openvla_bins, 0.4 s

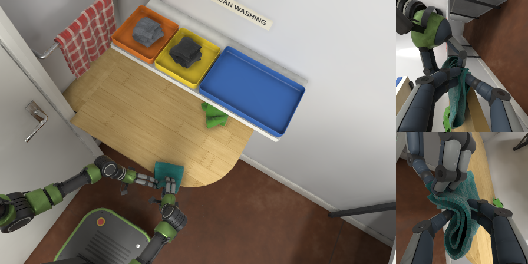R -139 225 1258, -10 -67 73, 41 -70 -59, 15, tips 0 -15 145, 12 17 146, -12 16 146. L -198 235 1255, 91 34 24, -34 28 90, 6, tips 0 12 143, 12 -11 145, -12 -12 146. Base. Camera 1284, 11 -36 -93

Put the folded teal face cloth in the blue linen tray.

130 124 127 128 128 128 37 128 124 129 128 130 128 128 131 128 128 128 128 128 128 128 0 128 127 128 128 128 128 128 128 128 128 128 128
